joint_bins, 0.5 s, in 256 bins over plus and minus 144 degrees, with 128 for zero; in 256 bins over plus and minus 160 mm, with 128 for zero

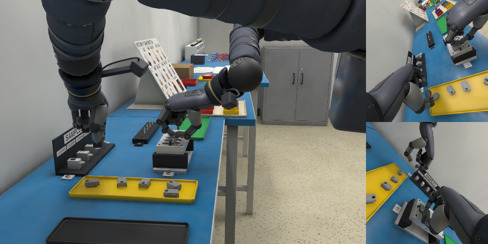R joints 89 17 -112 124 20 -89 97, 472 10 75, 37 -9 -93, 89 32 32, 0, tips 18 37 106, 19 52 108, 7 44 64, -10 42 58, -22 41 52. L joints 108 47 -124 99 110 -32 -17, 557 167 89, 0 0 -100, -56 83 0, 10, tips 18 -29 107, 17 -65 108, 6 -44 74, -10 -41 66, -21 -39 59. Torso joints 688. Base. Camera 73 739 331, 44 -86 -26, -89 -45 -1

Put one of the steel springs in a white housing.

130 128 132 124 141 132 121 1 128 128 128 128 128 128 128 128 128 128 128 128 128 128 128 128 128 128 128 128 128 128 28 128 128 128 128 128 128 128 128 128 128 128 128 128 128 128 128 128 128 128
